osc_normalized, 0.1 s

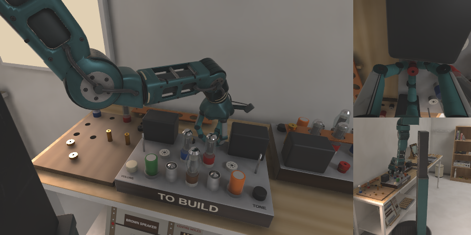R 253 -438 89, 0 0 -100, -65 76 -1, 24, tips 0 -19 152, 18 10 152, -18 11 152. Base. Camera -251 -203 497, 83 -19 -52, -21 -98 2

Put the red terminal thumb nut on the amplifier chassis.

[0.000, 0.000, 0.000, 0.000, 0.000, 0.000, 0.63, 0.000, -0.010, 0.005, 0.000, 0.000, 0.000, 0.000, 0.000, 0.000, 0.000, 0.000, 0.000]
